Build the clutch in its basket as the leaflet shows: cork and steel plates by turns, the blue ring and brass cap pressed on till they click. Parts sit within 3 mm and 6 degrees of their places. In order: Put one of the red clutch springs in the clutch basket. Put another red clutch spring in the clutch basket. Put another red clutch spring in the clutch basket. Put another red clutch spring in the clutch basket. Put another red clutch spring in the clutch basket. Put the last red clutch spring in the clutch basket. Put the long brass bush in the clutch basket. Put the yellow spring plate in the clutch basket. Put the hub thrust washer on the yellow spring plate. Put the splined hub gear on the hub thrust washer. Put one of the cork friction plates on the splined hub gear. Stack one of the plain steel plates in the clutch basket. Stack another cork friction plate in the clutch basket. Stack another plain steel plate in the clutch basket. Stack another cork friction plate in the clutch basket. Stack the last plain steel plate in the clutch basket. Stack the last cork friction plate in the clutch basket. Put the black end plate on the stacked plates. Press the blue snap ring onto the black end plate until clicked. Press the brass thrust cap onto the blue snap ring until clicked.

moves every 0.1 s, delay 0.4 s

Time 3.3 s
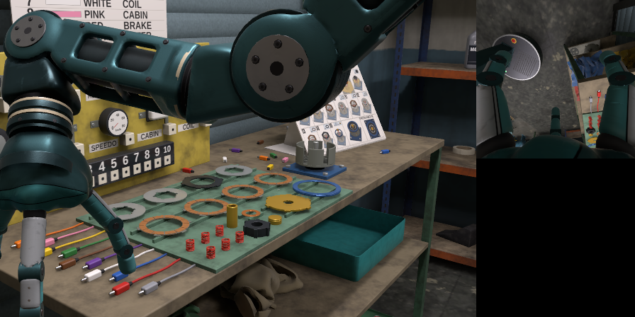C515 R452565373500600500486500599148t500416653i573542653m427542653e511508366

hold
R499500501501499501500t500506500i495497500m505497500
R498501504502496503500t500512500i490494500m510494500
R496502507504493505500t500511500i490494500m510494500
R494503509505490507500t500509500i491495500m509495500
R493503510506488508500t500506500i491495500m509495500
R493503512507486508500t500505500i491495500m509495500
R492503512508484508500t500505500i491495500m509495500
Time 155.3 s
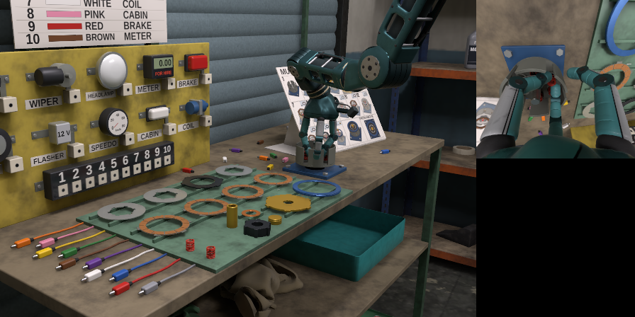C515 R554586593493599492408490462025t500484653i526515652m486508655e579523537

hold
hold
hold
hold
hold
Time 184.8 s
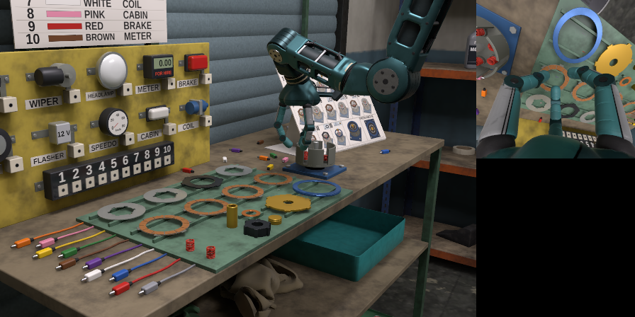C515 R535573564500600494441495419031t500480653i527516652m483510653e580529518

R479503465501481500500
R479502465501481501500
R479502465501481501500
R478503465501481501500
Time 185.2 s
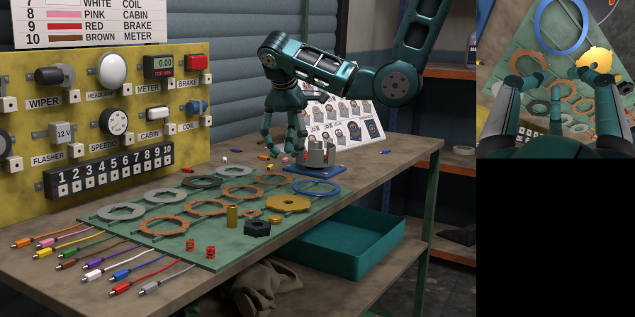C515 R526574549502600496466497406031t500480653i527516652m483510653e580529512

R478503465501481500500
R478503465501481501500
R479503465501482501500
R479503465501482501500
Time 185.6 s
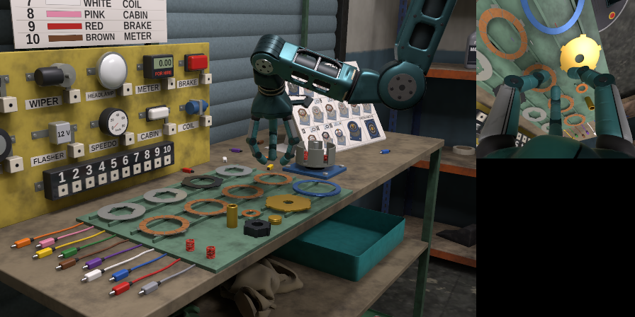C515 R518575535502600499493499400031t500480653i527516652m483510653e579529508

R479503465501482501500
R479504465501482501500
R479504464501482501500
R478504465500482502500
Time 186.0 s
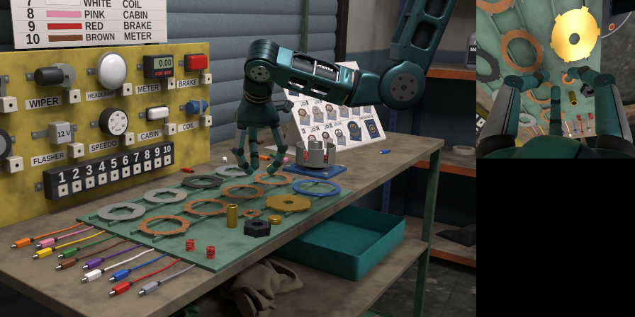C515 R509576520502600502520502402031t500480653i527516652m483510653e576528504

R478504465500483502500
R479504465500483502500
R479505465501483502500
R479506465501483501500
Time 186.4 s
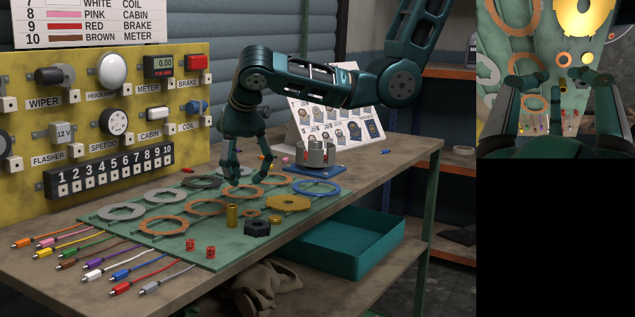C515 R500578505500600504544504411031t500480653i527516652m483510653e571527499

R479507465500484501500
R479507465500484502500
R479508466500484502500
R481507468500485502500
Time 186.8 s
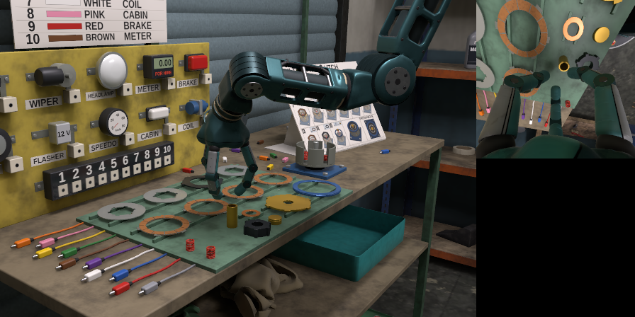C515 R491580491497600505565506424031t500480653i527516652m483510653e566524494

R484507473500488502500
R489507481500492501500
R493506489500495501500
R496505495499497501500
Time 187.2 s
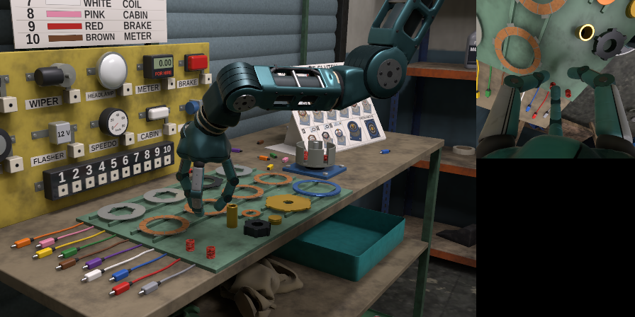C515 R482583477495600505580508441031t500480653i527516652m483510653e559519488

R499504499
hold
hold
hold
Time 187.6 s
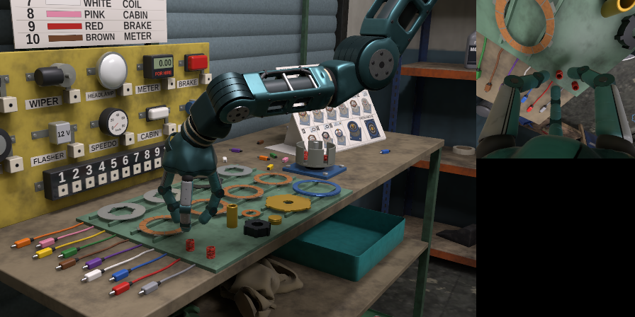C515 R477586470493600505586509450031t500480653i527516652m483510653e556517485

hold
hold
R500507500t500497500i493496500m497502500
R500514499
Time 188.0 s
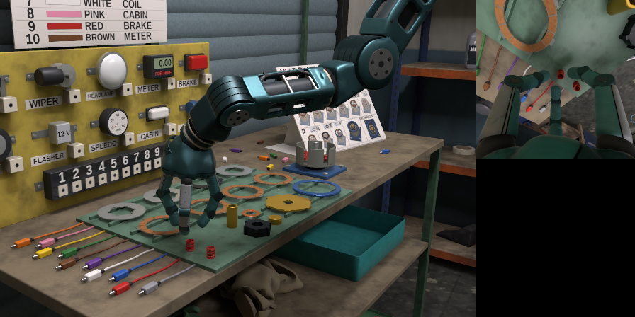C515 R477587470492600504586509451031t500480653i527516652m483510653e556517485

R500515499t500498500m498501500
R500512499
R500509500
R500506500
hold
R500501500
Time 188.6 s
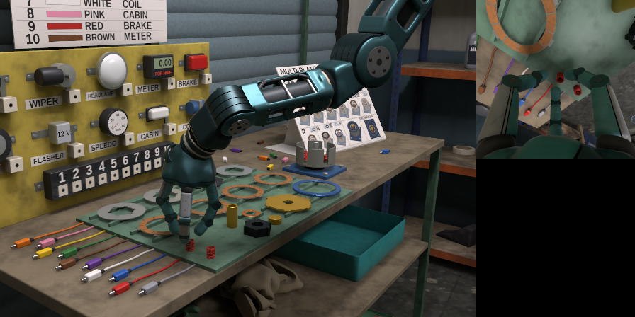C515 R477591469492600504586509451030t500477653i521512653m480511653e554515484

hold
hold
Rt500496499i497498500m503498500
hold
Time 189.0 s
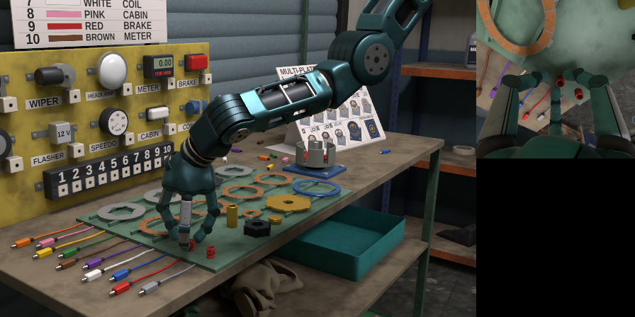C515 R477594469492600504586509451029t500477653i520512652m480511653e553515484

Rt500495500
Rt500495500i497498500m503498500
hold
Ri497498500m503498500
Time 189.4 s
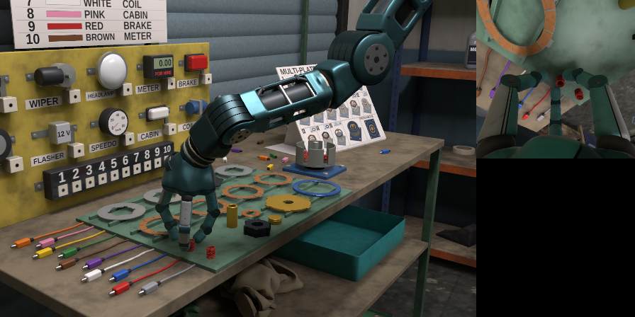C515 R477594469492600504586509451028t500474652i518511653m482510653e553515484

Ri497498500m503498500
hold
Ri497498500m503498500
hold
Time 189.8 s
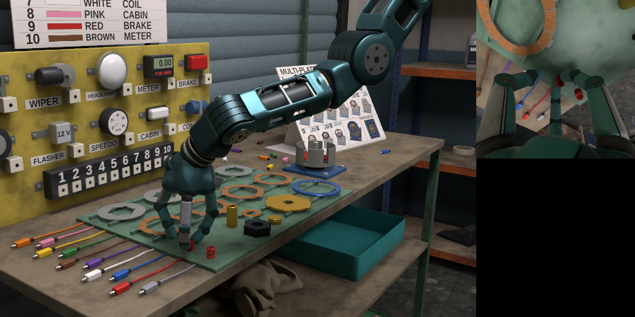C515 R477594469492600504586509451028t500469652i516509653m485509653e553515484

Ri497498500m503498500
hold
R500500501i497498500
R500497501
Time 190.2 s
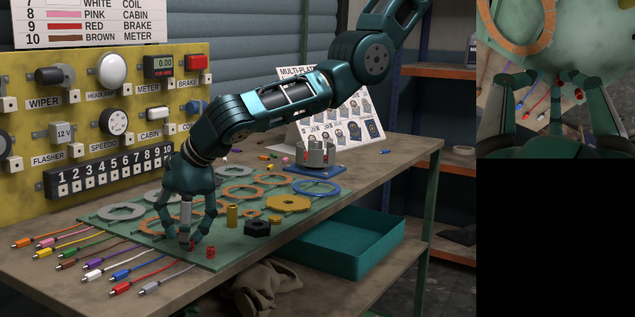C515 R477594469492600504586509451026t500469652i515509654m486508654e553515484

R500494500
R500490500
R501488501
R504487505500502500500
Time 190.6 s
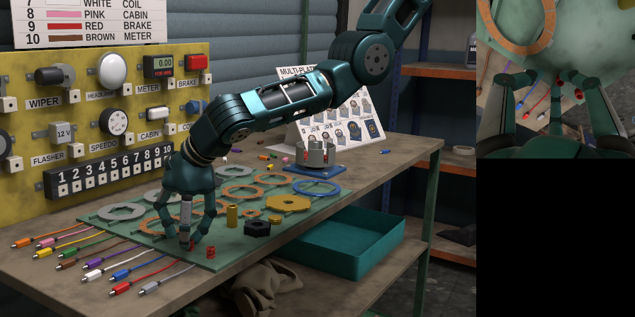C515 R477593469492600504586509451026t500469652i515509655m486508655e553515484

R507486511500505500500
R512485519500508500500
R516484527500510500500
R521485533501513499500
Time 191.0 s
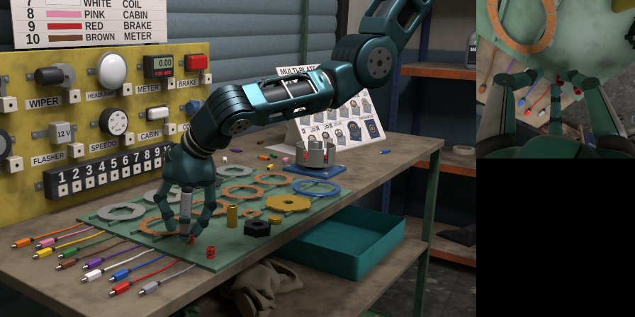C515 R478589470492600504586509450026t500469652i515509655m486508655e556517485

R523486538501515499500
R524486539500516500500
R525488540500517500500
R525490539500517500500
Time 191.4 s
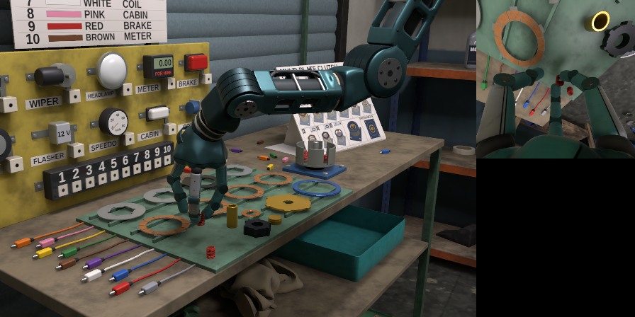C515 R484582480493600505578509438026t500469652i515509655m486508655e563522491

R524491539501517499500
R524493539501517499500
R524494539500518499500
R524495539500518500500
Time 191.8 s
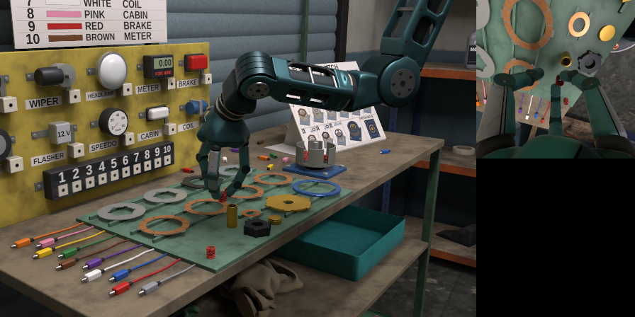C515 R494577496494600506561509421026t500469652i515509655m486508655e572527497

R524495539501518500500
R525496539501518499500
R525497539500519499500
R524498539500519500500
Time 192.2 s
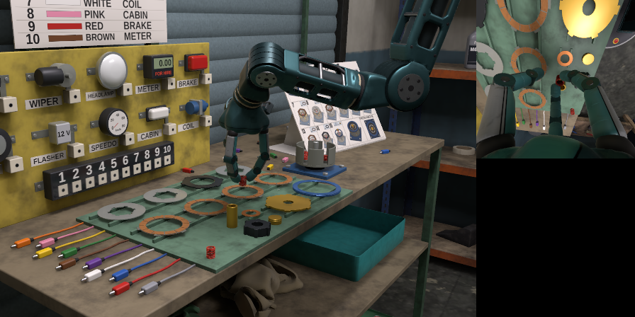C515 R505574513496600507540508409026t500469652i515509655m486508655e578529502

R523497539501519500500
R524497539501519499500
R525497539501519499500
R524498539500520500500
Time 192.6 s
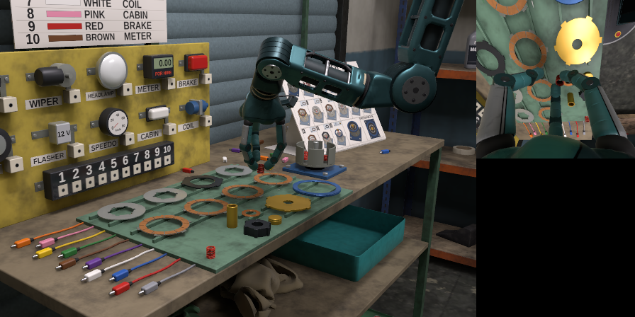C515 R515573529498600508514508401026t500469652i515509655m486508655e583530506

R523498537500519500500
R514498524501512500500
R505499509501504499500
hold
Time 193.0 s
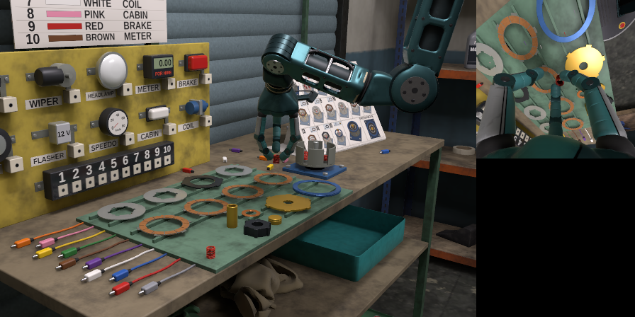C515 R525572545501600508486508401026t500469652i515509655m486508655e585531509

hold
hold
hold
R510499516500508500500
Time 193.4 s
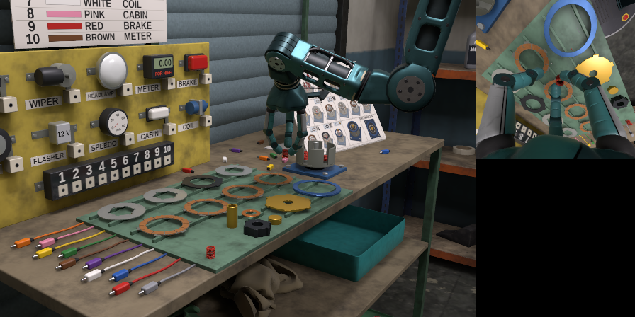C515 R529571551502600508476508403026t500469652i515509655m486508655e585531510

R520499532500516500500
R525498540500520500500
R524498539500519500500
R524498539501519500500
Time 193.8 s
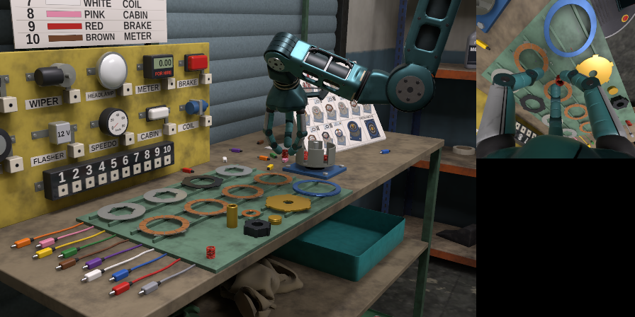C515 R530571553502600509473509404026t500469652i515509655m486508655e585531511

R524499540501519500500
R525499539500519499500
R524499539500519499500
R524500539501519500500
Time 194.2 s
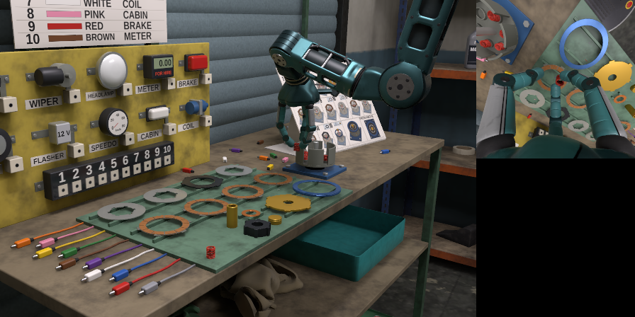C515 R540571569504600507447508415026t500469652i515509655m486508655e583530516

R525501540501518500500
R525501539501518500500
R524502538500517499500
R521504535500516499500
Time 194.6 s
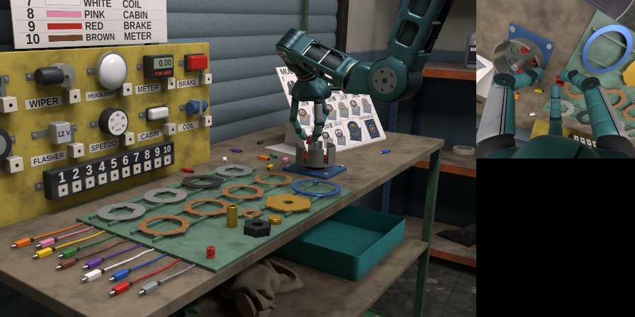C515 R551571585506600506426508433026t500469652i515509655m486508655e580527525

R518506530501513500500
R513506522501509500500
R509506513501506500500
R504505506
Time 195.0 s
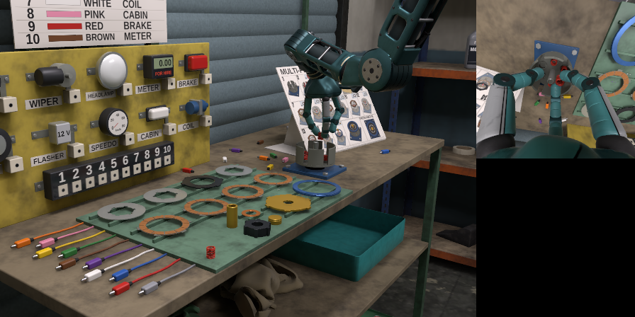C515 R561572601508600504412508453026t500469652i515509655m486508655e578523537

R501504501
hold
hold
hold
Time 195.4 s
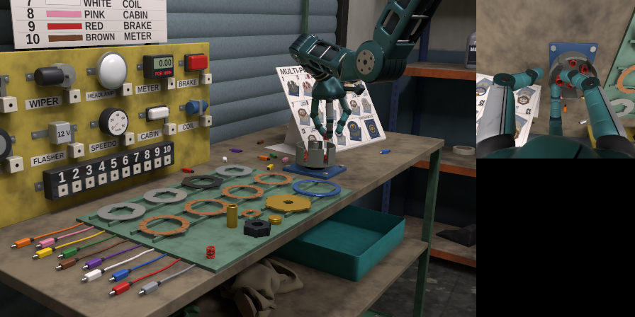C515 R565574608508600504408508462026t500469652i515509655m486508655e578521542

hold
hold
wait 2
R500508499500500499500
R499516499
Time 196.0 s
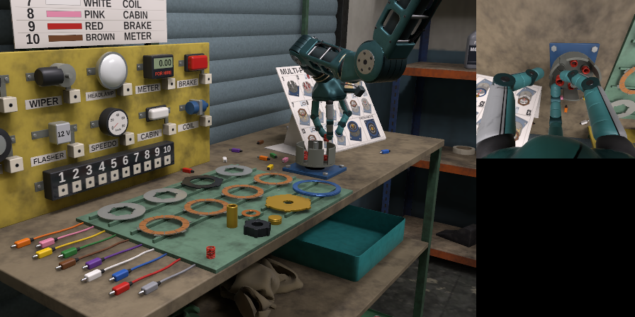C515 R565575608508600504408509462026t500469652i515509655m486508655e578521542

R499520499
R499518500
R500514500
R500509500
R500506501
